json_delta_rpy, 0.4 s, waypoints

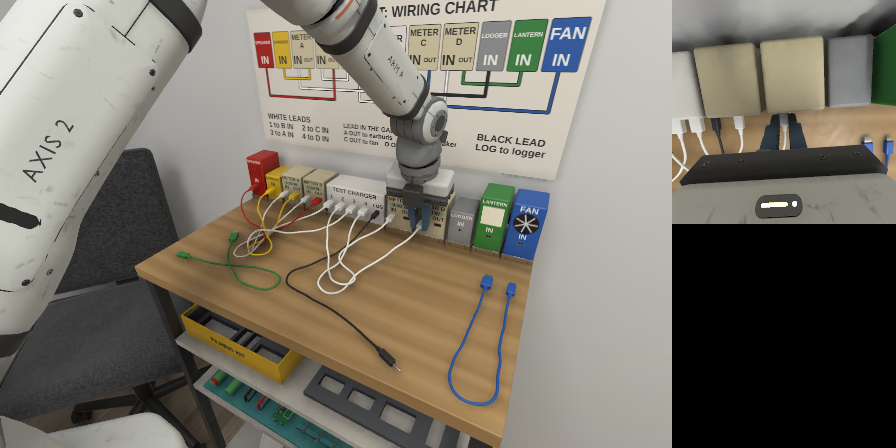R 442 -531 52, 20 -17 -97, -68 -74 -1, 12. Base. Camera -108 -260 398, 85 -16 -50, -21 -98 -5

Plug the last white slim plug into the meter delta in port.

{"arm": {"position": {"x": -0.6, "y": 0.6, "z": 0.9}, "rotation": {"roll": 0.0, "pitch": 0.0, "yaw": 0.1}, "grip": 0.24}, "base": {"forward": -0.1, "left": -0.1, "turn_left": 0.0}}
